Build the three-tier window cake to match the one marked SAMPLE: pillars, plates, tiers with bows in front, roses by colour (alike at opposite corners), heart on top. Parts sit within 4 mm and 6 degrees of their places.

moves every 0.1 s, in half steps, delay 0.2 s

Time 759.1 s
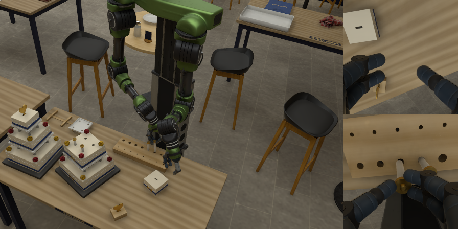C541 R498853594501600499409501542010t500486644i512512646m488514646e436787675 L522814509500600500553500415038t500528645i512473646m488473647e536788601

R387408463500520500500
R378412468501522502500
R372416470501522502500
R372418473503522503500
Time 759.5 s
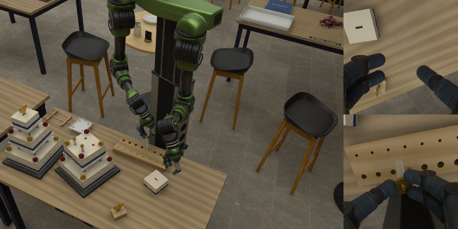C541 R483838588502600498414503550010t500486644i512512646m488514646e440786680 L522814509500600500553500415038t500528645i512473646m488473647e536788601

R370420474503522503500
R368422474503522503500t500516493
R366424475504522502500
R365426474504522502500
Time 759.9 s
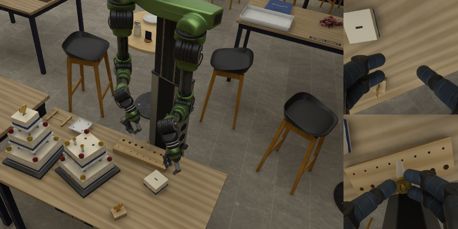C541 R463825583502600498420503560010t500486644i512512646m488514646e447787679 L522814509500600500553500416038t500528645i512473646m488473647e536788601

R363430475504524502500
R362434476503524503500
R359436476503524503500
R358444475503522503500
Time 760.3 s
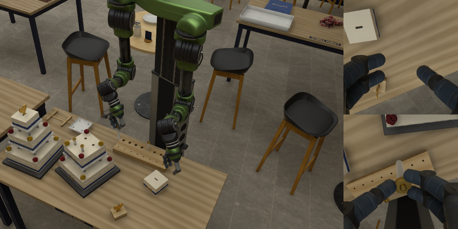C541 R442814579502600500428502570010t500486644i512512646m488514646e450788668 L522814509500600500553500415038t500528645i512473646m488473647e536788601

R353458473503524503500
R358474472501522504500
R370492474501520504500
R398508480500516503500
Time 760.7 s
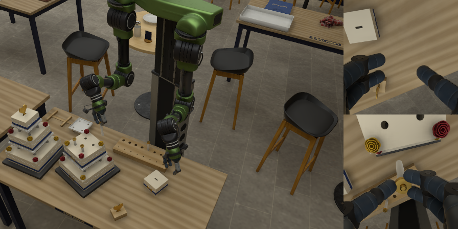C541 R419806575501600500438501578010t500486644i512512646m488514646e445789654 L522814509500600500553500415038t500528645i512473646m488473647e536788601

R433522488
R465524495500506503500
hold
hold
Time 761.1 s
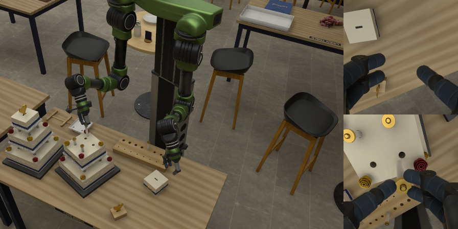C541 R403807572501600501444500583010t500486644i512512646m488514646e440788649 L521814509500600500553500415038t500528645i512473646m488473647e536788601

hold
hold
R506502495505500506500
R509504492510500510500
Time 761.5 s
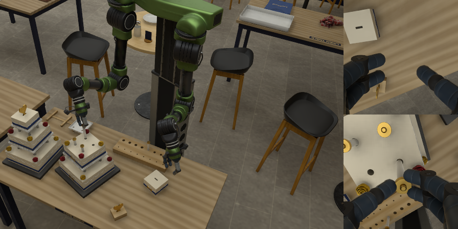C541 R402809571499600501445499584010t500486644i512512646m488514646e440788649 L522814509500600500553500416038t500528645i512473646m488473647e536788601

R511508494510500510500
R507512496
R506516501
R501518502t500515494i500485493
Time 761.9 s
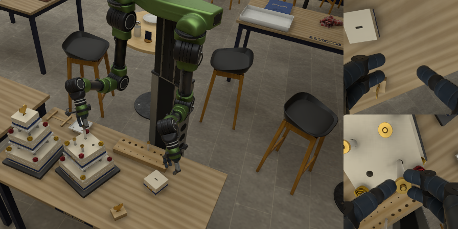C541 R403810570495600505445493583010t500486644i512512646m488514646e440788648 L522814509500600500553500415038t500528645i512473646m488473647e536788601

hold
hold
hold
R501500502
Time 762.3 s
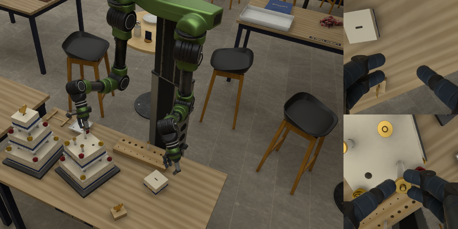C541 R403812570495600506445492583010t500486644i512512646m488514646e441788648 L522814509500600500553500415038t500528645i512473646m488473647e536788601

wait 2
R501506502
R501516502
R500530503
R501542504
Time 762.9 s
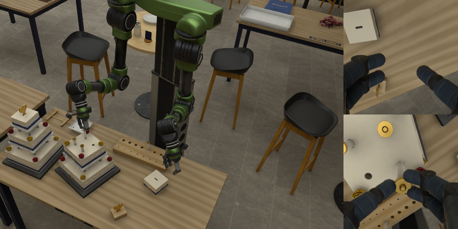C541 R404814570495600506445492583010t500486644i512512646m488514646e441788649 L522814509500600500553500415038t500528645i512473646m488473647e536788601

R501544504
R503542503
R501534502
R501524502
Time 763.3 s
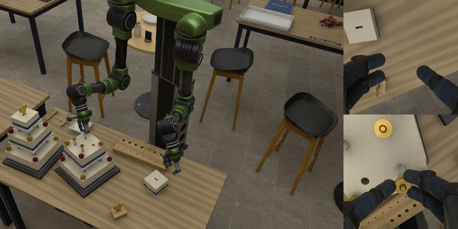C541 R403820570495600506445492583010t500486644i512512646m488514646e442789651 L522814509500600500553500415038t500528645i512473646m488473647e536788601

R501514502
hold
hold
hold
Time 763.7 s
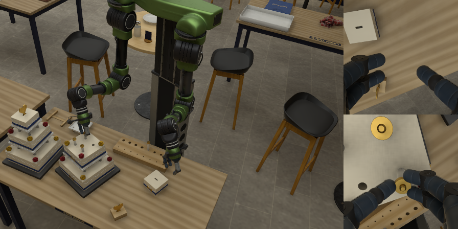C541 R404823570495600506445493583010t500486644i512511645m488514646e443789652 L522814509500600500553500415038t500528645i512473646m488473647e536788601

Rt500508497i500493497m500493497
R500500503t500499500i500499500m500499500
Rt500498500i500501500m500501500
Rt500498500i500502500m500503500
R501500502t500497500i500504500m500504500
Rt500494500i500509500m500507500
Rt500494501
Ri500506501
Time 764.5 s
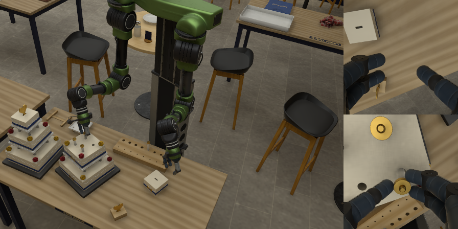C541 R403823570495600506445492583017t500482644i512515646m488518646e443789652 L522814509500600500553500415038t500528645i512473646m488473647e536788601

Rm500502501
R501496502
R501486502t500499500i500501500
R503476503
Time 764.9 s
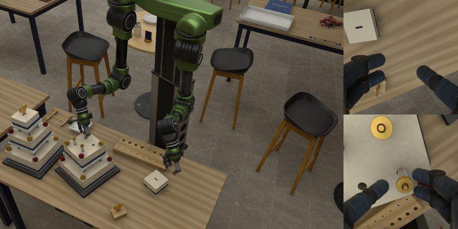C541 R404823570495600506445492583029t500477645i512522647m488523647e443789652 L522814509500600500553500415038t500528645i512473646m488473647e536788601

R509466508
R521462516500498500500
R545474530500496500500
R573490541500494500500
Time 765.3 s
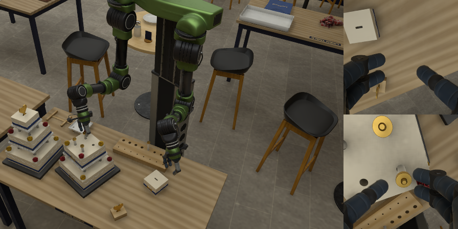C541 R405819571495600506445493583030t500476645i512523646m488523647e443789652 L522814509500600500553500415038t500528645i512473646m488473647e536788601

R599512548499492498500
R616526550499490498500
R624536551499488496500
R627542548499486496500
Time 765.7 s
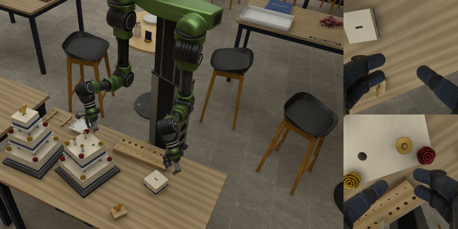C541 R418819577495600505442493581030t500476645i512523646m488523647e449789662 L522814509500600500553500415038t500528645i512473646m488473647e536788601

R628546545499486496500
R628550542499486496500
R628552542496486495500
R628552542496486495500
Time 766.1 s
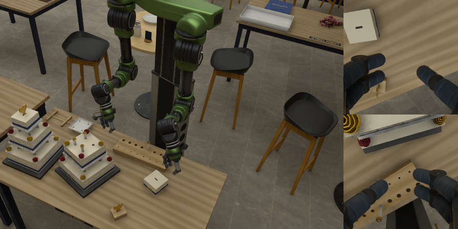C541 R438826584496600505436494577030t500476645i512523646m488523647e452787677 L522814509500600500553500416038t500528645i512473646m488473647e536788601

R628554542496486495500
R627556541499486496500
R628558540499486496500
R627558538498486494500
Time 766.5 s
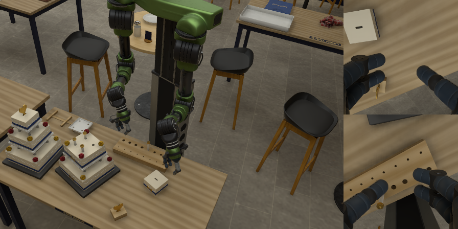C541 R458835590497600503430496572030t500476645i512523646m488523647e446784687 L522814509500600500553500415038t500528645i512473646m488473647e536788601

R626560537496486495500
R621562538496488495500
R609564535496488495500
R592562528498490494500
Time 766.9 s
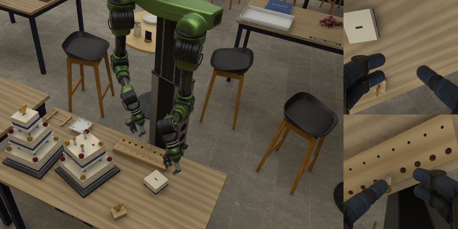C541 R478844596498600502425497566030t500476645i512523646m488523647e436784687 L522814509500600500553500415038t500528645i512473646m488473647e536788601

R562556519
R537546511
R517530504
hold
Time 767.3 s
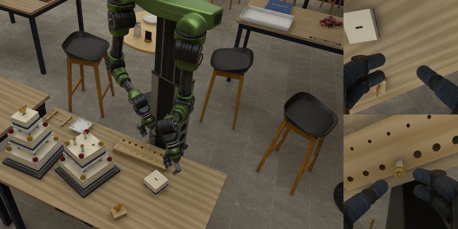C541 R490853600500600501422499563030t500476645i512523646m488523647e431784683 L522814509500600500553500415038t500528645i512473646m488473647e536788601

hold
hold
hold
R500506503498500501500
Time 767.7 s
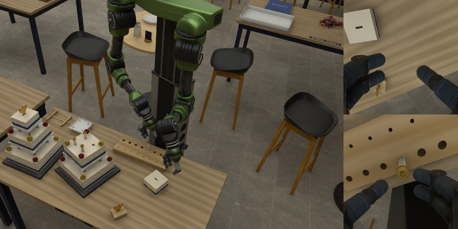C541 R490855600501600501422500563030t500476645i512523646m488523647e432784682 L522814509500600500553500415038t500528645i512473646m488473647e536788601

R500514503
R500526503
R500536503498498501500
R500538503
R501536502
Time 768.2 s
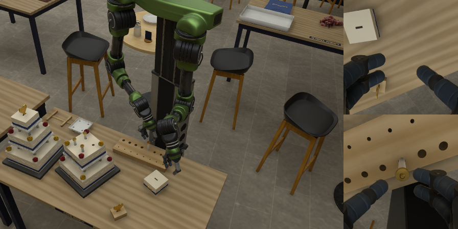C541 R490859600500600500422500563030t500476645i512523646m488523647e432785682 L522814509500600500553500415038t500528645i512473646m488473647e536788601

R501528502
R501522502
R501514502
hold
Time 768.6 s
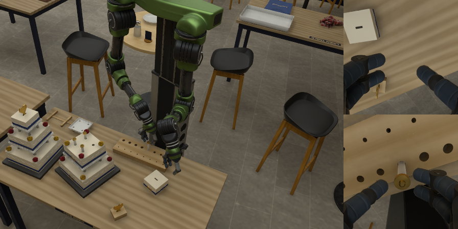C541 R490864600500600500422500562030t500476645i512523646m488523647e432785681 L522814509500600500553500415038t500528645i512473646m488473647e536788601

hold
R500500500
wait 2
Rt500504500i500496500m500495500
Rt500510500i500490500
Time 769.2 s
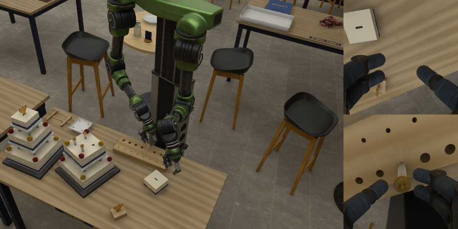C541 R490865600500600500422500562030t500476645i512523646m488523647e432785681 L522814509500600500553500415038t500528645i512473646m488473647e536788601

Rt500505500i500495500m500494500
Rt500505500i500495500m500494500
Rt500503500i500496500m500494500
Rt500504499i500497499m500497499
